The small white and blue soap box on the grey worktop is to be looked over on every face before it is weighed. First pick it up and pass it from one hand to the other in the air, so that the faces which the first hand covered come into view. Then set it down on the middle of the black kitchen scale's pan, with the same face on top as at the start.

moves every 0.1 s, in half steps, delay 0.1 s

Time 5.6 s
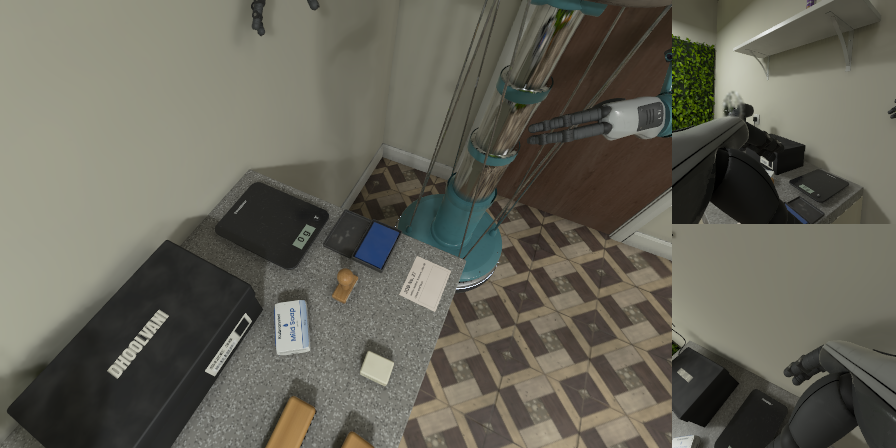C557 R476574411508556418408535515096t515488623i521606624m504606625e547552497 L585596357430557544569537562096t515512623i521394624m504394625e695547371

hold
R505504486500494502500 L491500493502498498500
R513508465498486506500 L478500482504494496500
R523514440499478508500 L461502469505488492500
R530520423499470510500 L448504458505484490500
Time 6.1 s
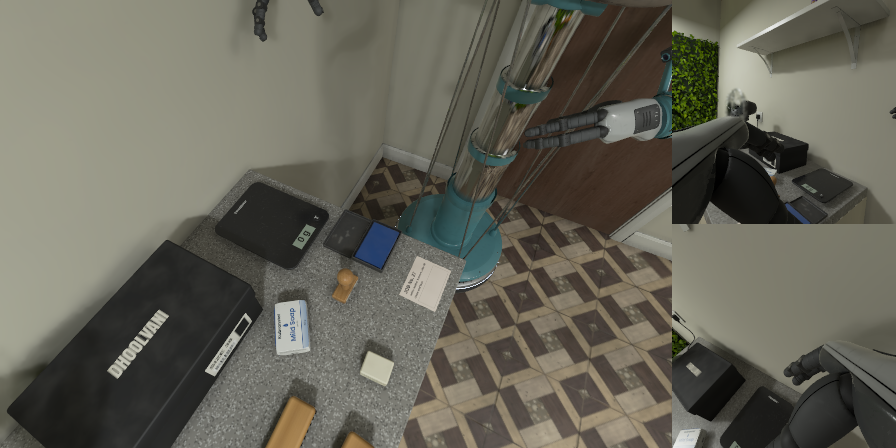C557 R478575406512556418406533509096t515488623i521606624m504606625e546552496 L582596355430557543568534565096t515512623i521394624m504394625e694547370

R533522413497466512500 L440504453507484487500
R535522411497464514500 L436504449509482485500
R535522409497464514500 L434502447509480485500
R535522409495464512500 L434502447507480485500
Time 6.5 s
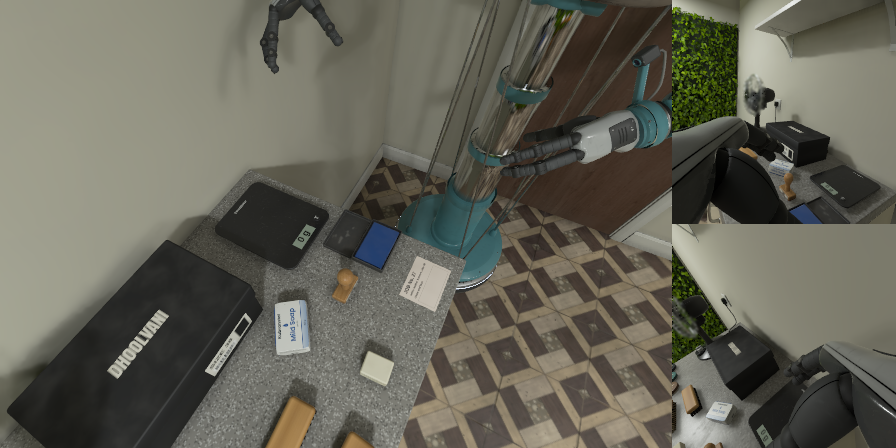C557 R486580387527557422404524484096t515488623i521606624m504606625e540553489 L569597344431562537562524575096t515512623i521394624m504394625e683546362

R537522409493464513500 L436502447507480485500
R537522409493464513500 L436504447509478487500
R537522409493464513500 L434504449509478487500
R537524409493464511500 L434504449509480485500
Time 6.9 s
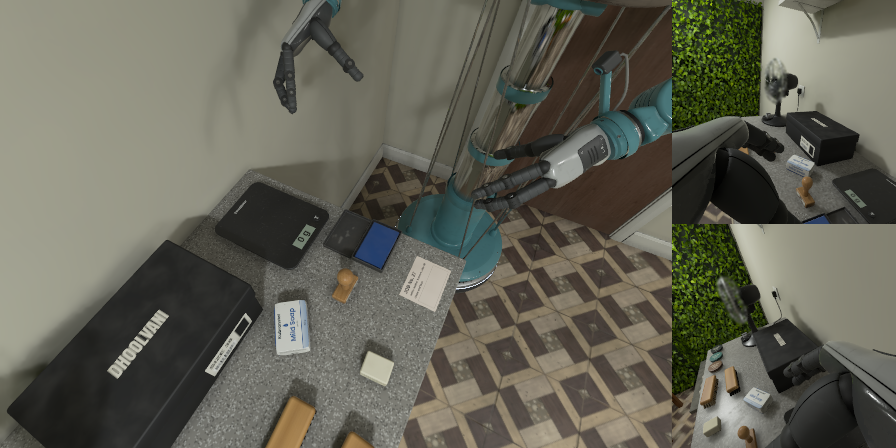C557 R495584368542556429410513458096t515488623i521606624m504606625e531553479 L555598333432566531551513585096t515512623i521394624m504394625e667541354

R535524409493466511500 L436502449507480485500
R533522409493466511500 L440504451507480487500
R530518419493470511500 L449502460505482490500
R523514436493476509500 L459500467503486492500
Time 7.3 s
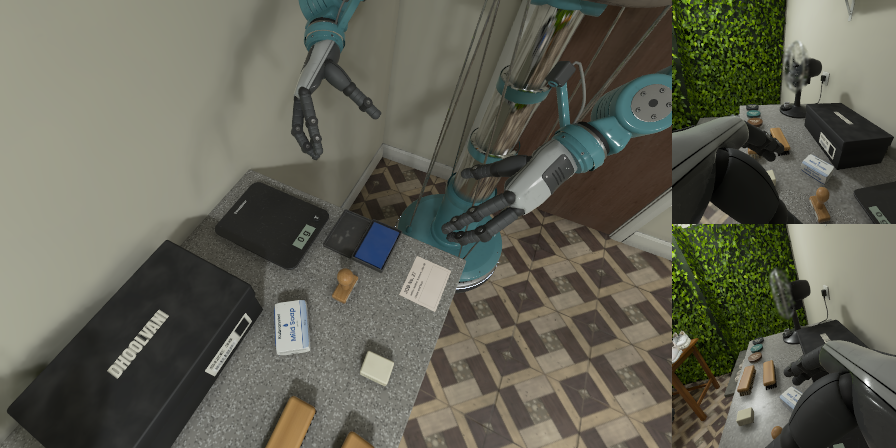C557 R502589349554557438423504436096t515488623i521606624m504606625e522549463 L542599322434570526539503592096t515512623i521394624m504394625e647535352

R517508461496484504500 L476500480502492496500
R509502483
L500500500
R500500500
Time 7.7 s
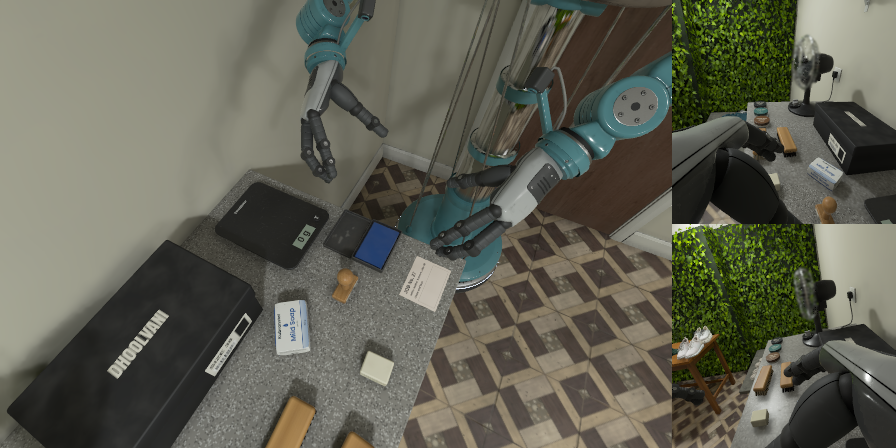C557 R506591342558557442430500429096t515488623i521606624m504606625e521548452 L538599318435572524535501594096t515512623i521394624m504394625e636531353

L498500500
L498500500
hold
hold
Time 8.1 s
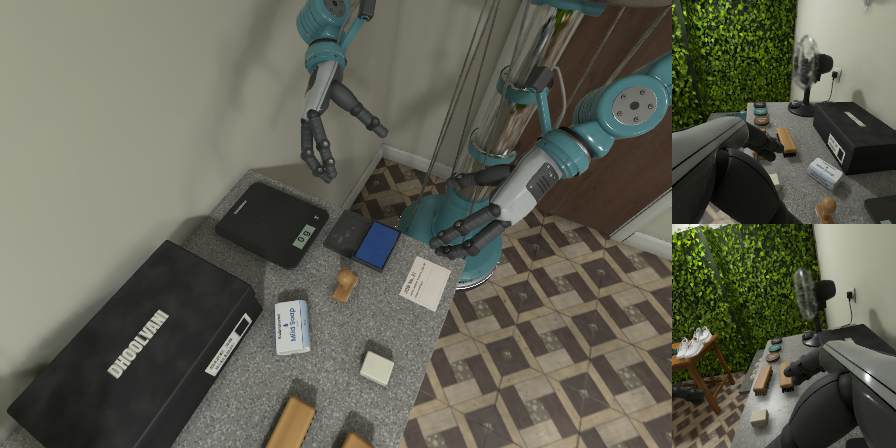C557 R505591342558557442429500429096t515488623i521606624m504606625e521548452 L537599318435572523535501594096t515512623i521394624m504394625e636531354

R500498500
Le501496492
hold
Re494508504 Le507502487
hold
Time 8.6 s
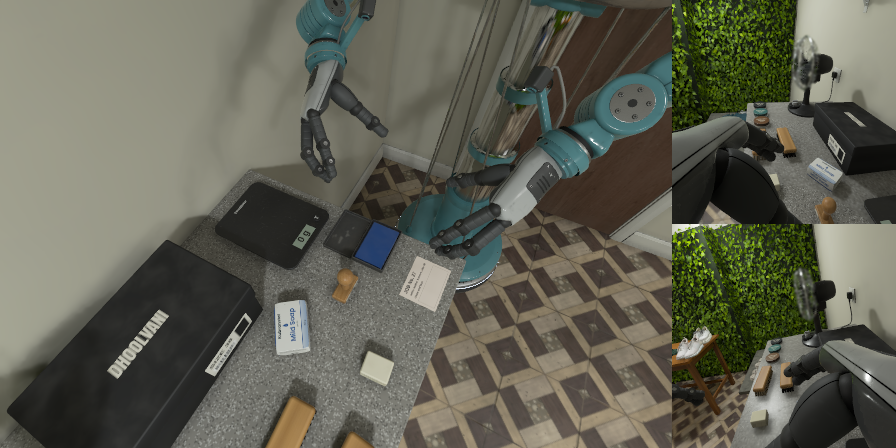C557 R505591342558557442429500429096t515488623i521606624m504606625e521548452 L537599318434572523535501594096t515512623i521394624m504394625e636531352

Re493514507 Le511508485
Re493516507 L500496498e511508485
Re493518509 Le513510483
Re493518507 Le511508485
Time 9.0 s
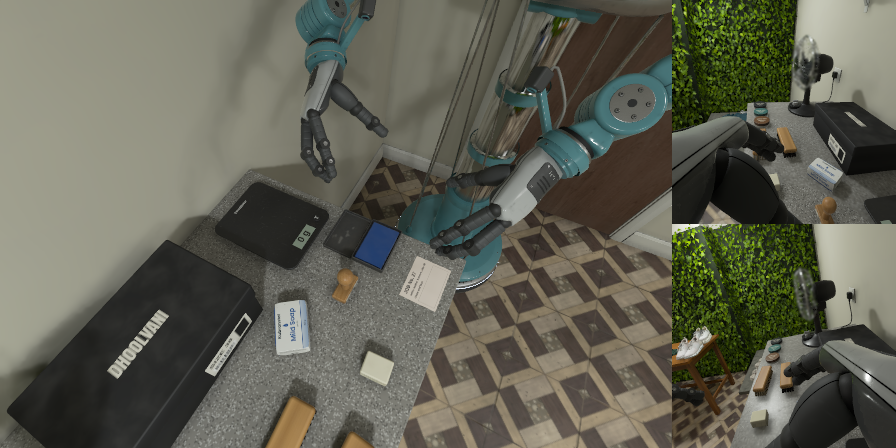C557 R505591342558557442429500429096t515488623i521606624m504606625e519551453 L537599318435572523535501594096t515512623i521394624m504394625e638532350

Re493520507 Le511510485
Re491522507 Le511510483
R500498500e491524507 L500500500e511512483
Re491526507 Le511512483
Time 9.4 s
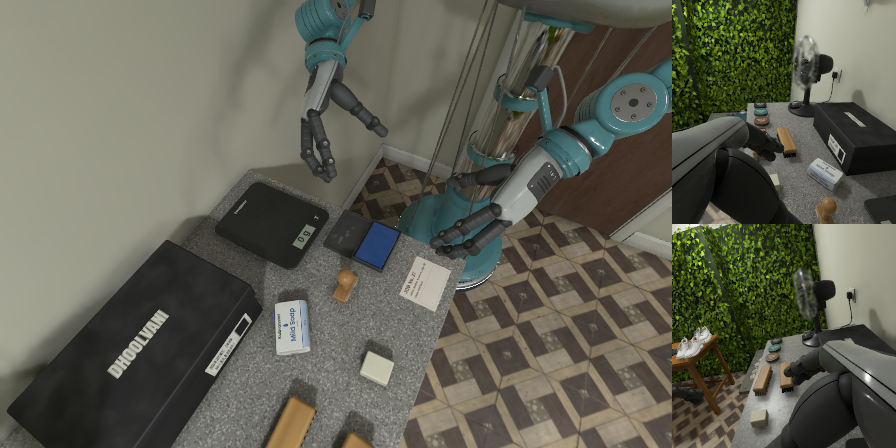C557 R505591342558557442429500429096t515488623i521606624m504606625e517555455 L537599318435572523535501594096t515512623i521394624m504394625e641534346

Re491526507 Le511512483
Re491528507 Le511512481
Re490530505 Le511512481
Re490532505 Le511514481
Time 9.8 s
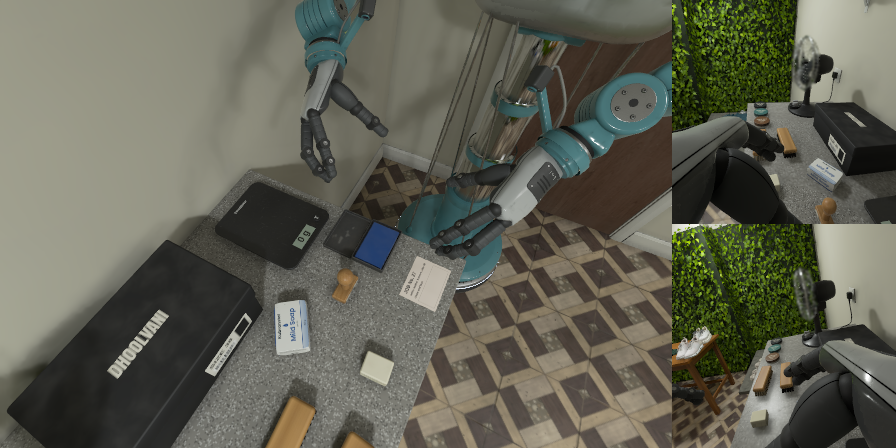C557 R505591342558557442429500429096t515488623i521606624m504606625e516561456 L537599318434572523535501594096t515512623i521394624m504394625e643537343

Re490532503 Le509514483
Re490532503 L500498500e509514483
Re490532503 Le509516483
Re490534501 Le509516483
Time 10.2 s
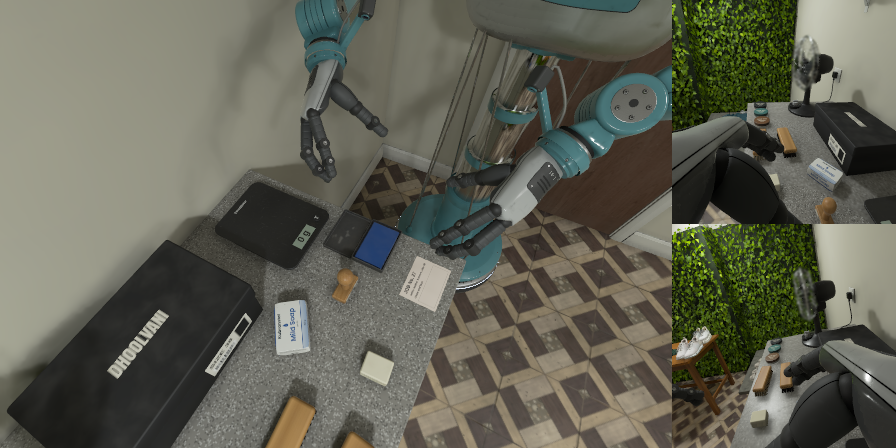C557 R505591342558557442429500429096t515488623i521606624m504606625e514568457 L537599318434572523535501594096t515512623i521394624m504394625e645540339

Re490534501 Le507516483
Re488534499 Le507516485
Re488534499 Le507516485
Re488534497 Le507516485
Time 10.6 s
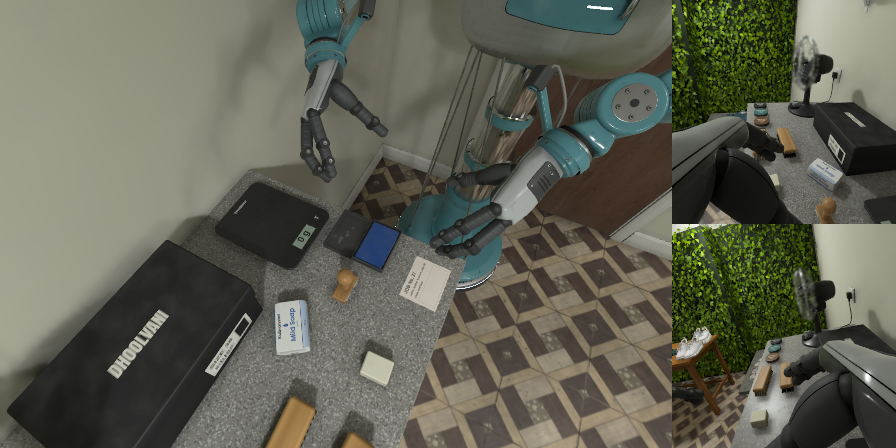C557 R505591342558557442429500429096t515488623i521606624m504606625e511575457 L537599318435572523535501594096t515512623i521394624m504394625e647544336

R500498500498498500500e488532497 Le505516486
Re488532495 Le505516488
Re488532495 Le505516488
Re487532493 Le505516488
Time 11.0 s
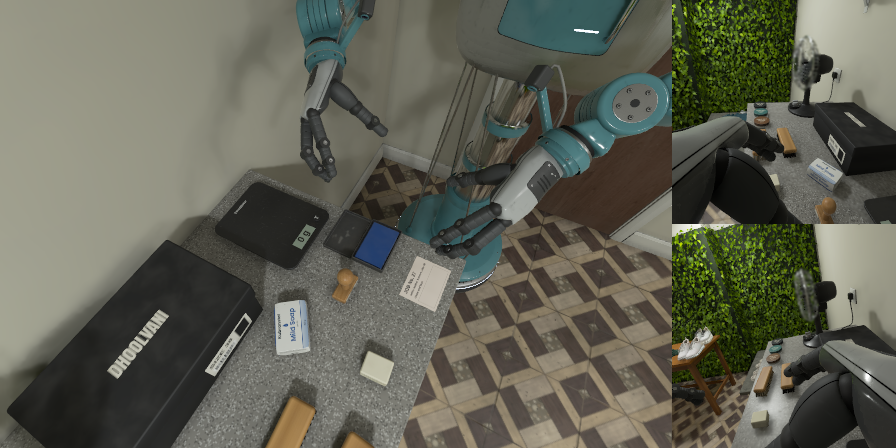C557 R505591342558557442430500429096t515488623i521606624m504606625e509582456 L537599318435572523535501594096t515512623i521394624m504394625e648547333

Re487532493 Le503516488
Re487530491 Le503516488
Re487530491 Le503516490
Re487528491 Le503516490
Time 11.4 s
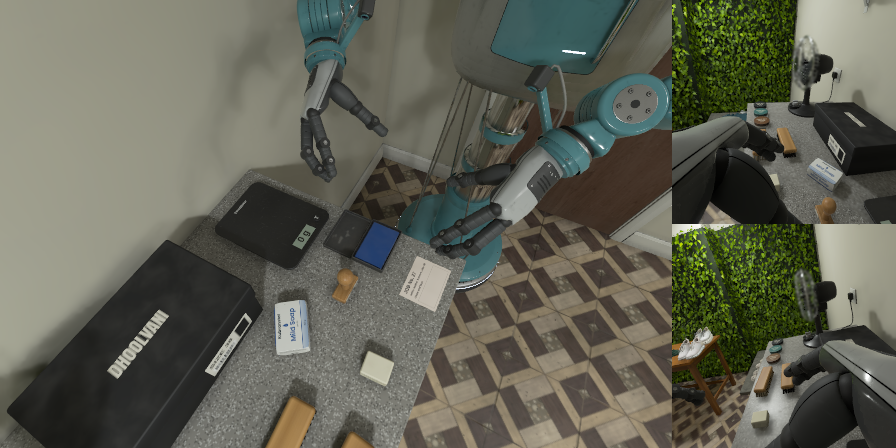C557 R505591342558557442430500429096t515488623i521606624m504606625e506589455 L537599318435572523535501594096t515512623i521394624m504394625e649551330

Re487528489 Le503516490
Re485528489 Le501516490
Re485528487 Le501518490
Re485528487 Le501518490
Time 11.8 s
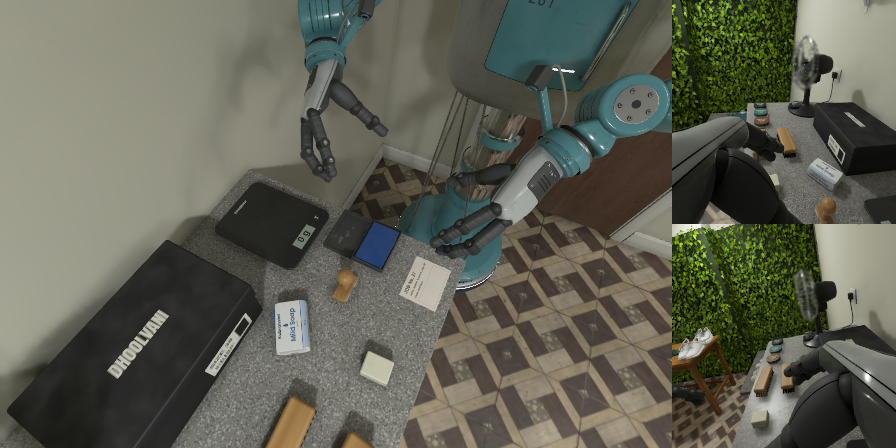C557 R505591342558557442430500429096t515488623i521606624m504606625e503595453 L537599318434572523535501594096t515512623i521394624m504394625e650554328

Re485528485 Le501516490
Re485528485 Le501518490
Re485528483 Le501520492
Re485528483 Le501520492
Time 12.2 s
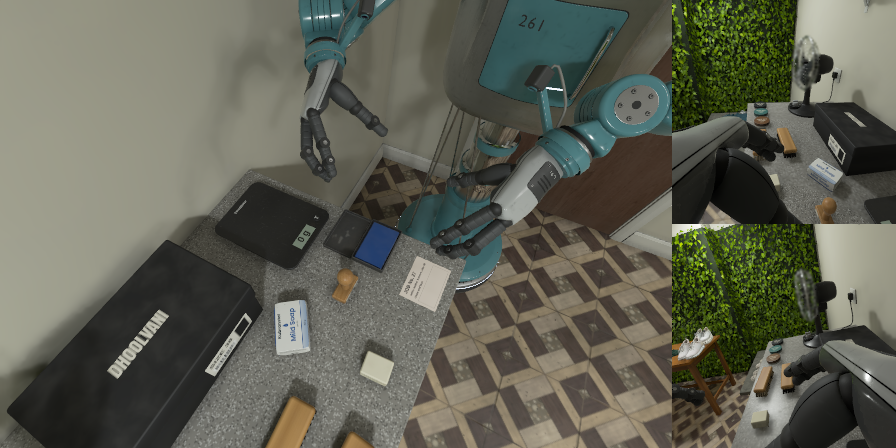C557 R505591342558557442430500429096t515488623i521606624m504606625e500601450 L537599318435572523535501594096t515512623i521394624m504394625e650558326

Re485528483 Le499518492
Re484526481 Le499518492
Re484526481 Le499518492
Re484524481 Le499520492
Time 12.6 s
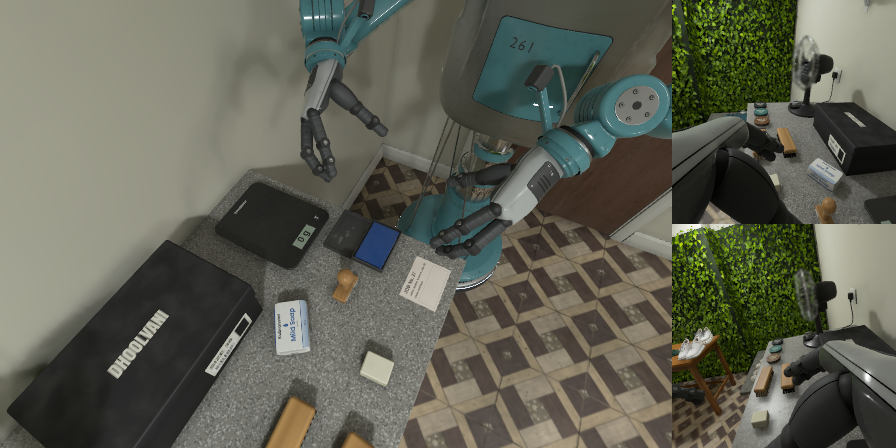C557 R505591342558557442430500429096t515488623i521606624m504606625e497607447 L537599318435572523535501594096t515512623i521394624m504394625e650562324

Re484524481 Le499520492
R500502500e487520483 L500502500e499518492
Re489518485 Le500514494
Re491516485 Le498514494
